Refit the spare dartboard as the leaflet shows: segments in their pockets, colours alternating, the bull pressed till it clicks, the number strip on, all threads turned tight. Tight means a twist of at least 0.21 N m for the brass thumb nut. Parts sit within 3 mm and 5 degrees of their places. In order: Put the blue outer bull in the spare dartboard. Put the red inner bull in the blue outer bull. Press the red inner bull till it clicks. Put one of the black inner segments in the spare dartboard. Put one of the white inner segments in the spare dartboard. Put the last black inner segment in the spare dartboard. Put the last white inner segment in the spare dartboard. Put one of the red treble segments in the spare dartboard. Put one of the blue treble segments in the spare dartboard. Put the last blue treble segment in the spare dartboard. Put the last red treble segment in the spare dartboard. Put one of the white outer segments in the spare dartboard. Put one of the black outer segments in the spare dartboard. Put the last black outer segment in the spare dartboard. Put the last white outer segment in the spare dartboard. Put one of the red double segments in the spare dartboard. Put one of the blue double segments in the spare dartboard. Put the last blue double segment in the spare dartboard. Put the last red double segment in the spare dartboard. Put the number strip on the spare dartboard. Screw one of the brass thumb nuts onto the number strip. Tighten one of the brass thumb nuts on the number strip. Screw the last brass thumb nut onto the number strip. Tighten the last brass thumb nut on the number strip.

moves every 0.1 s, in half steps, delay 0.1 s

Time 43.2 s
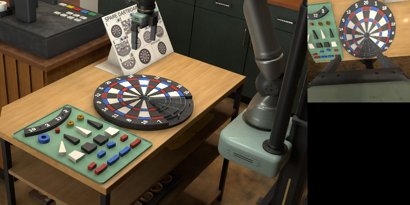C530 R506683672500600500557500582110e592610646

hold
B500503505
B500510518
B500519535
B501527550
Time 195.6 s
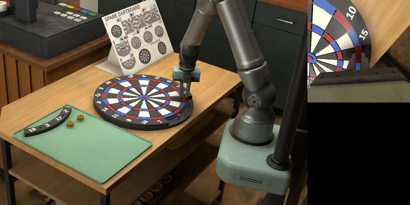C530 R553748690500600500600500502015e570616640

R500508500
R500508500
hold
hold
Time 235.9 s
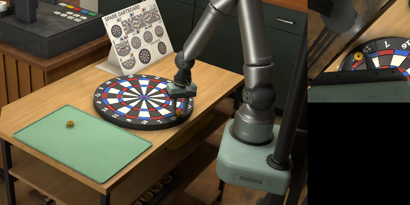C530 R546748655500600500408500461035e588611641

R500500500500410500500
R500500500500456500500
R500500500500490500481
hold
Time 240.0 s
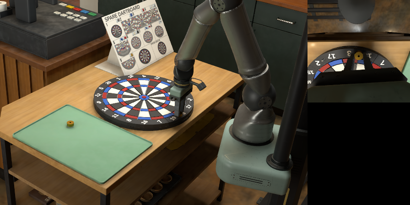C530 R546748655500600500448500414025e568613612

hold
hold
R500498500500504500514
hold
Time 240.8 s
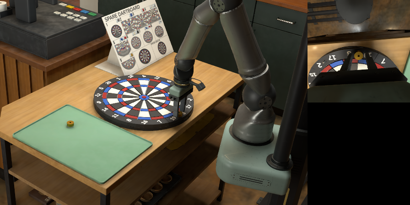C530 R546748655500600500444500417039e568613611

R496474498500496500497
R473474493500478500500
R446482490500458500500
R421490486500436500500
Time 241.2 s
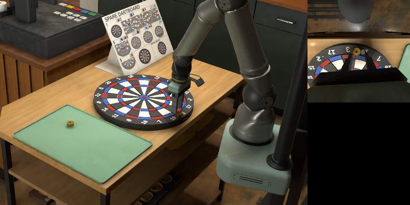C530 R541743654500600500454500411036e571612609

R407496484500422500500
R399500481500416500500
R397500480500416500500
R399500481499416502500
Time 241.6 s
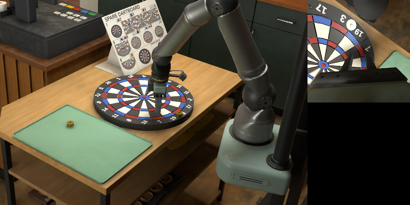C530 R521742650501600500511500401036e565615609

R399500481499416502500
R399500481499416502500
R399500481500416500500
R399500483500416500500
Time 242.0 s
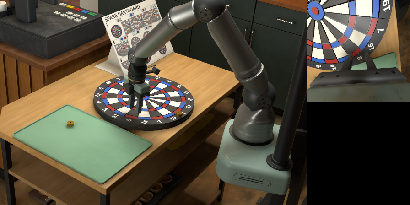C530 R499742646500600500569500427036e555621610

R399500481499416502500
R401500482499416502500
R401500482500416500500
R399502481500416500500
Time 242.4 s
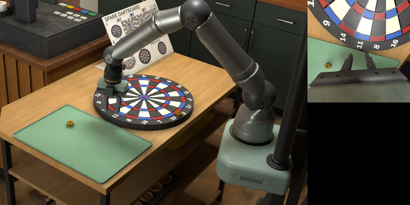C530 R477742642500600500599500484036e545629614

R399502481499416502500
R399500481499416502500
R401502482500416500500
R413510485500416500500
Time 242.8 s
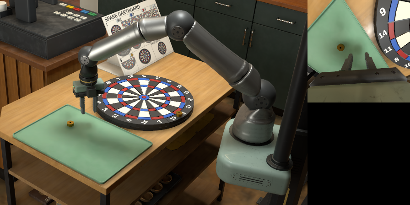C530 R454742638500600500588499547036e534641618

R429520489499418502500
R449528492499430502500
R470534494499448502500
R486528496499470502500
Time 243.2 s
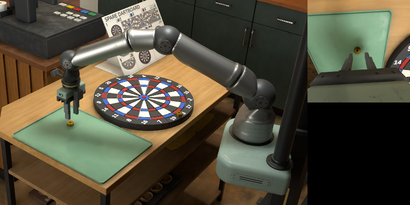C530 R441747636500600500550500587036e525657623

R496518498500490500500
R500510500
hold
hold
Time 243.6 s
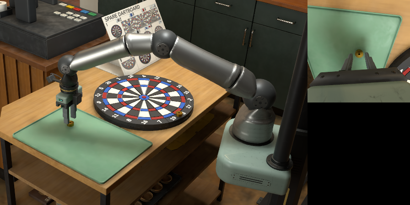C530 R440751635500600500542500591036e523661623

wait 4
R500502500
hold
hold
hold
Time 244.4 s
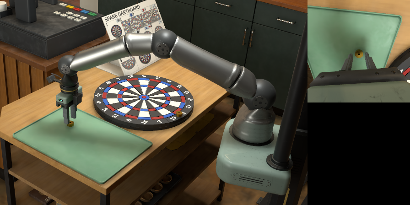C530 R440751635500600500542500591036e523661624

R502508501
R502514501
R502518501
R500518500
R500512500
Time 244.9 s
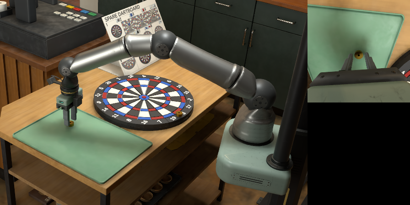C530 R440754636500600500542500591036e523661624

R499504502500500500464
hold
hold
hold
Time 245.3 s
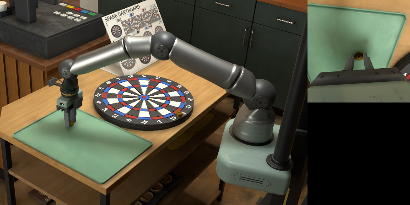C530 R440755636500600500542500591027e523662624

R500498500
R500486500
R503470499500498500500
R512452503500484500500
R524442510500468500500
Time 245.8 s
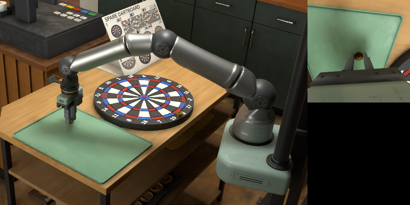C530 R440751636500600500540500592027e523661624

R552444522500456500500
R576456530500446500500
R591472536500440500500
R595486536498440499500
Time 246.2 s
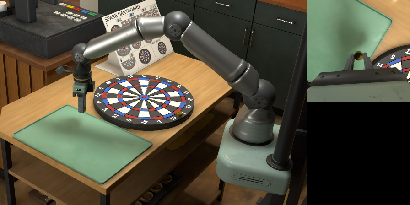C530 R453740641499600500504500600027e533645627

R595494536499440497500
R597498539501440498500
R597500539500440500500
R597498539500440500500
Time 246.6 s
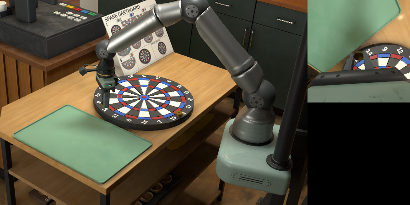C530 R474739649500600500459500591027e547631635

R597498539501440498500
R597500537501440498500
R597500537500440500500
R595500538498440499500
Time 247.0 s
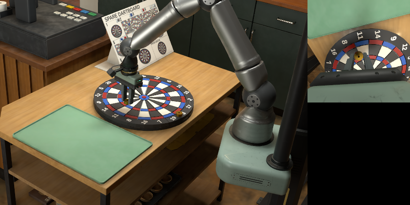C530 R496739658500600500423499564027e561622641

R595500538499440497500
R597500539501442498500
R597500539500440500500
R597500539500440500500
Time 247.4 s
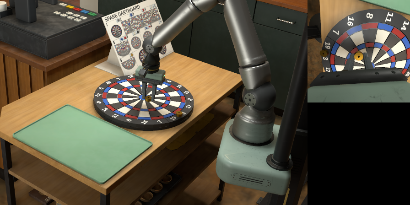C530 R517739666500600500403500523027e575616645

R597500539500440500500
R597498537500440500500
R597498537500440500500
R593500537501440498500
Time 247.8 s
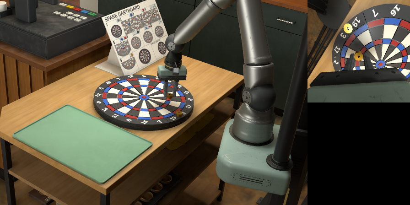C530 R539739675499600500403499478027e589612646

R584504533501440498500
R571506528500440500500
R552516520500450500500e536506524
R534526512501462498500e527512538
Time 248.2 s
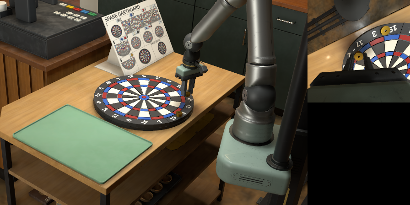C530 R556740681499600500422500438027e600610646

R515526506501478498500e514514534
R504518502
R500508500
hold
